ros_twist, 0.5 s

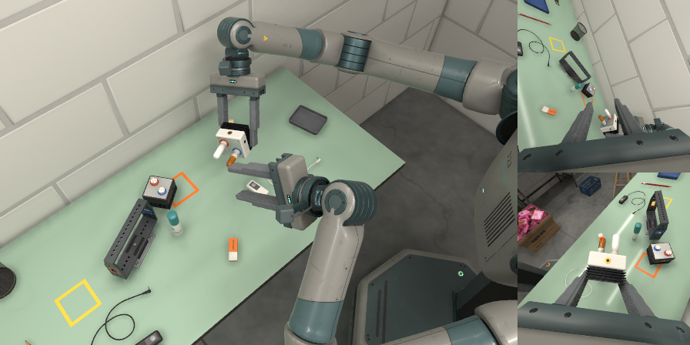R 706 -145 168, -11 54 -83, 96 -16 -22, 70. L 649 73 322, 79 -33 -51, 33 -48 81, 51. Base. Camera 508 538 1099, 12 -53 -84, -98 -19 -1

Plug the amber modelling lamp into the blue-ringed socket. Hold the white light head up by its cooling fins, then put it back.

right_twist: {linear: {x: 0.061, y: -0.093, z: -0.096}, angular: {x: -0.15, y: -0.31, z: 0.56}}
right_gripper: {position: 0.060}
left_twist: {linear: {x: 0.000, y: 0.000, z: 0.000}, angular: {x: 0.00, y: 0.00, z: 0.00}}
left_gripper: {position: 0.051}
cmd_vel: {linear: {x: 0.000, y: 0.000}, angular: {z: 0.000}}
